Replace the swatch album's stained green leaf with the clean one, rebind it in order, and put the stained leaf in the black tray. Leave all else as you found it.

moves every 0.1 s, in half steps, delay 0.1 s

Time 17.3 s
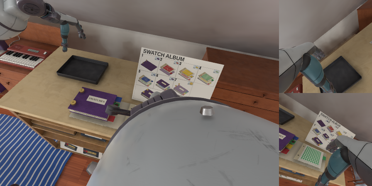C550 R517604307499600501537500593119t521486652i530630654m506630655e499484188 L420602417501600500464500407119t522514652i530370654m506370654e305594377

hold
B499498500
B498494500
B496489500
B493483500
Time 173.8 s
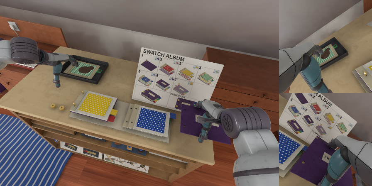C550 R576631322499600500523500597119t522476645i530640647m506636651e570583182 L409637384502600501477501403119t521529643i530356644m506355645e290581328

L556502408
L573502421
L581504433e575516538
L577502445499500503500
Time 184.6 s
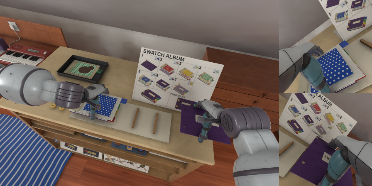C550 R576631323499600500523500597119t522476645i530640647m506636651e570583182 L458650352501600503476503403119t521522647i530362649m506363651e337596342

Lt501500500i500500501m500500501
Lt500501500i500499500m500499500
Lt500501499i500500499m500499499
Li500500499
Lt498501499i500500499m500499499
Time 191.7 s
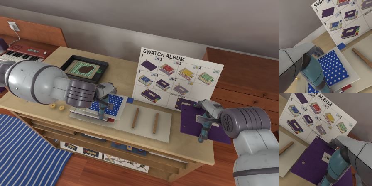C550 R576631323499600500523500597119t522476645i530640647m506636651e570583182 L470644349500600503477503403119t521523647i530363649m506363651e350593344

L500500500
L497500499
L482500504501500502500
L463500509501500506500
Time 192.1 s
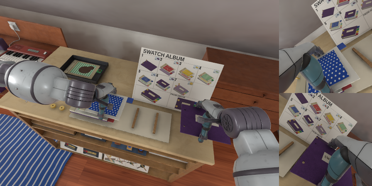C550 R576631322499600500523500597119t522476645i530640647m506636651e570583182 L468644350500600503477503403119t521523647i530363649m506363651e348593344

L446500512501498509500e465486501
L442500513502498511500e458486500
L453504511503500508500t499494501i499512504e466490498
L469510507501500506500
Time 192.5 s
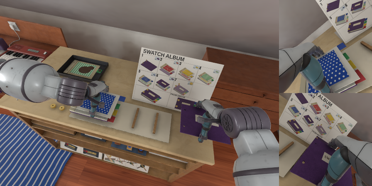C550 R576631323499600500523500597119t522476645i530640647m506636651e570583182 L457644352494600505477503403119t521523647i530363649m506363651e340591344

L486506504
hold
L500500500
hold
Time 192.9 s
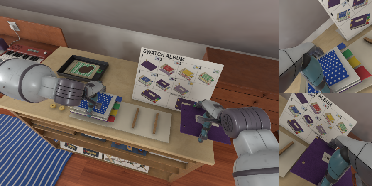C550 R576631322499600500523500597119t522476645i530640647m506636651e570583182 L455645353492600505477503403119t522523646i530363650m506363651e339590344

hold
hold
L500504500
L500510500
L500514500
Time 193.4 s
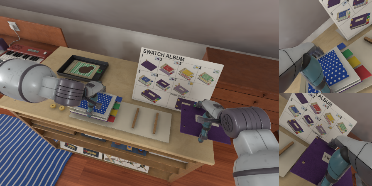C550 R576631323499600500523500597119t522476645i530640647m506636651e570583182 L455646353492600505477503403119t522523646i530363650m506363651e339591344

L500512500
hold
hold
L500490500500502496500
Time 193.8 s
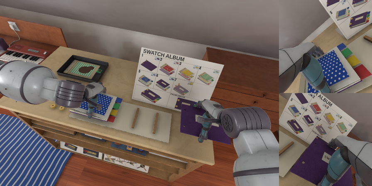C550 R576631322499600500523500597119t522476645i530640647m506636651e570583182 L455648353492600505477503403119t521523646i530363650m506363651e339592344

L502480499498500489500
L514476496497500488500
L530482491498500489500e515498502
L549492488e539500506
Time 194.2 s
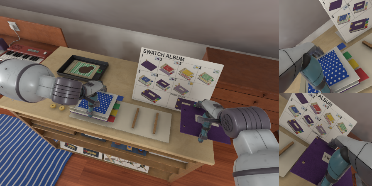C550 R576631323500600500523500597119t522476645i530640647m506636651e570583182 L458643352500600504477504403119t522523646i530363650m506363651e338592344

L558500487e558504506
L552504489e554506504
L539500490e539504502
L518498496e522502501
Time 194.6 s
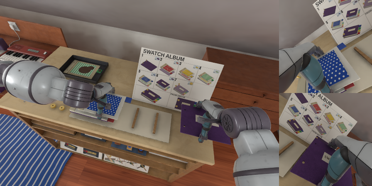C550 R576631323499600500523500597119t522476645i530640647m506636651e570583182 L470644349500600504478504403119t522523646i530363650m506363651e350593344

Le504500500
L500500500
hold
hold
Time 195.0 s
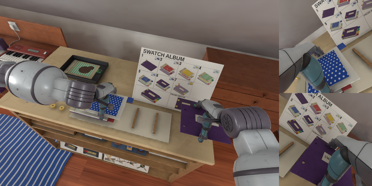C550 R576631323500600500523500597119t522476645i530640647m506636651e570583182 L470644349501600504478504403119t522523646i530363650m506363651e350593344

hold
L480500503501500502500
L460500508501500506500
L445500513501500509500e461486501
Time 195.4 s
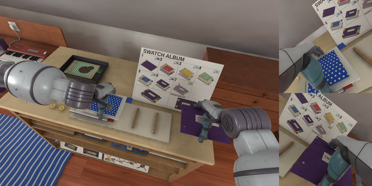C550 R576631323499600500523500597119t522476645i530640647m506636651e570583182 L466644350499600505477504403119t522523646i530363650m506363651e347593344

L439500515501500509500e455482500
L451504512503500508500
L469508507501500506500
L486508504
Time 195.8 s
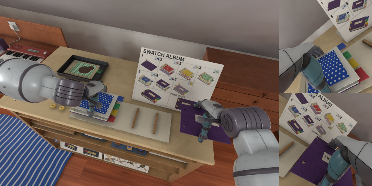C550 R576631322499600500523500597119t522476645i530640647m506636651e570583182 L455645353493600506477504403119t522523646i530363650m506363651e339591344

hold
hold
hold
L499502498
L499506498
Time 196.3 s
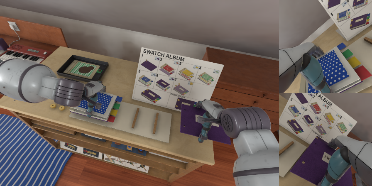C550 R576631322499600500523500597119t522476645i530640647m506636651e570583182 L455645353493600506477504403119t522523646i530363650m506363651e339591344

L500506500
L501504502i500513504
L499502503
hold
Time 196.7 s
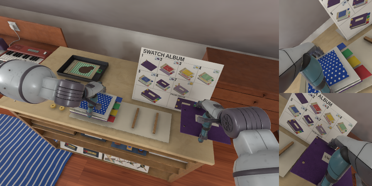C550 R576631323499600500523500597119t522476645i530640647m506636651e570583182 L455647353493600506477504403119t522523646i530363650m506363651e339591344

L497500499
hold
L499500498
L501500497
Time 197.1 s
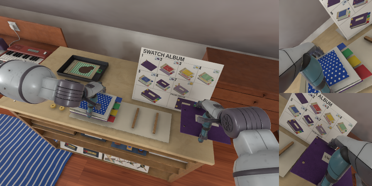C550 R576631323499600500523500597119t522476645i530640647m506636651e570583182 L454647353493600506477504403119t521523646i530363650m506363651e338591344

hold
L501500497
L502500499
L502502499
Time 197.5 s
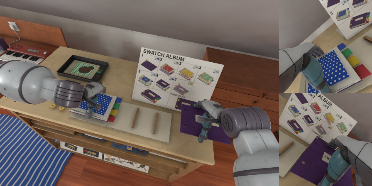C550 R576631323499600500523500597119t522476645i530640647m506636651e570583182 L455647353493600506477504403119t521523646i530363650m506363651e339592344

L503502501
hold
L501500502
hold
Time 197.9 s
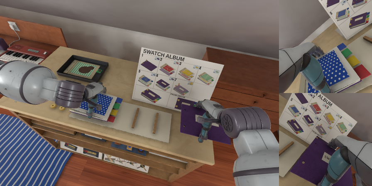C550 R576631323499600500523500597119t522476645i530640647m506636651e570583182 L455647353493600506477504403119t521523646i530363650m506363651e339592344

L498500501
L498500501
hold
L499500498
L499504498
hold
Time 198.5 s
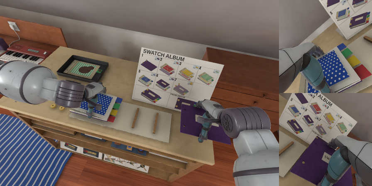C550 R576631323499600500523500597119t522476645i530640647m506636651e570583182 L455648353493600506477504403119t521523646i530363650m506363651e339592344

L500504500
hold
hold
L498492501500500496500
L500480500498500489500e481492500
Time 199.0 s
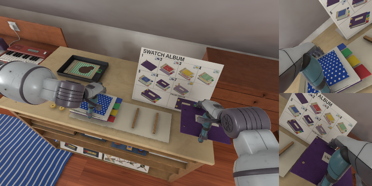C550 R576631322499600500523500597119t522476645i530640647m506636651e570583182 L455647353494600505477504403119t521523646i530363650m506363651e338592343

L514478496497500488500
L531482493498500489500
L549490488
L560498486e560504505
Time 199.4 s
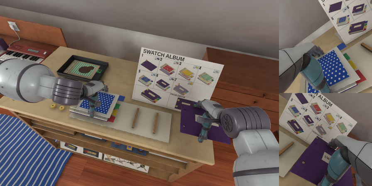C550 R576631322500600500523500597119t522476645i530640647m506636651e570583182 L461643351501600504478504403119t521523646i530363650m506363651e341592344

L554504488e557500505
L537502491
L518500496
hold
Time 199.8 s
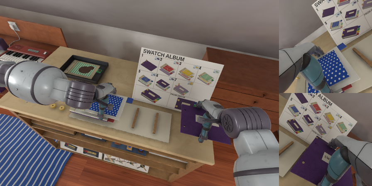C550 R576631323499600500523500597119t522476645i530640647m506636651e570583182 L470644349501600504478504403119t521523646i530363650m506363651e350593344

hold
hold
L482500504501500502500
L460500508501500506500
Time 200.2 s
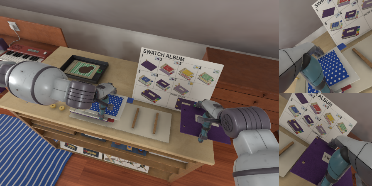C550 R576631322499600500523500597119t522476645i530640647m506636651e570583182 L469644350500600504478504403119t521523646i530363650m506363651e349593344

L444498512501500509500
L439498515501500509500e455482500
L451504512501500506500
L469510507501500506500
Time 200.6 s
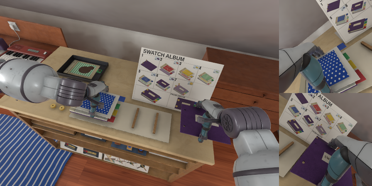C550 R576631323499600500523500597119t522476645i530640647m506636651e570583182 L457644353495600506477504403119t521523646i530363650m506363651e339590344

L486510504
L497502502
hold
hold
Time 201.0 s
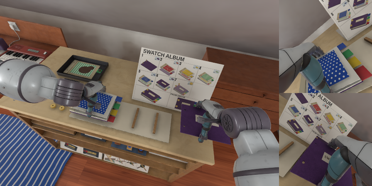C550 R576631323499600500523500597119t522476645i530640647m506636651e570583182 L455646353493600506477504403119t521523646i530363650m506363651e338591344

L499502498
L500506500
L501506502
L502504503
L499502503
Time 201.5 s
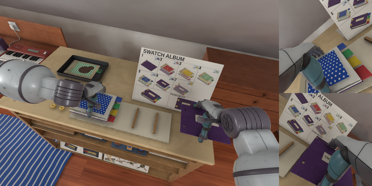C550 R576631323499600500523500597119t522476645i530640647m506636651e570583182 L455647353493600506477504403119t521523646i530363650m506363651e338591344

L496500500
L496500498
L498500497
hold
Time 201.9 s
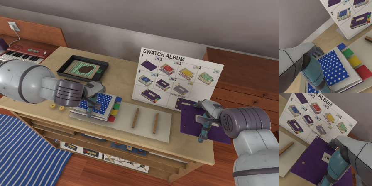C550 R576631323499600500523500597119t522476645i530640647m506636651e570583182 L454647353493600506477504403119t521523646i530363650m506363651e338592344

L499500498
L500502496
L502500496t500494502i499513504
L503500498
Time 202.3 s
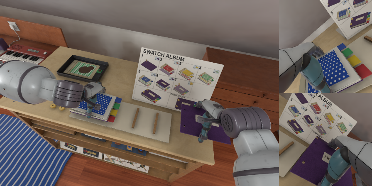C550 R576631323499600500523500597119t522476645i530640647m506636651e570583182 L454647353493600506477504403119t521523646i530363650m506363651e338592344

L504500500
hold
L502500503
hold
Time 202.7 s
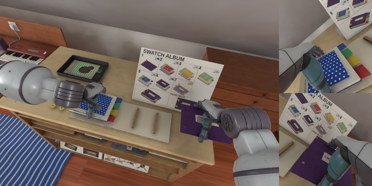C550 R576631323499600500523500597119t522476645i530640647m506636651e570583182 L455647353493600506477504403119t522523646i530364650m506364651e339592344

L499500503
L499500503
L499500503
L497502499
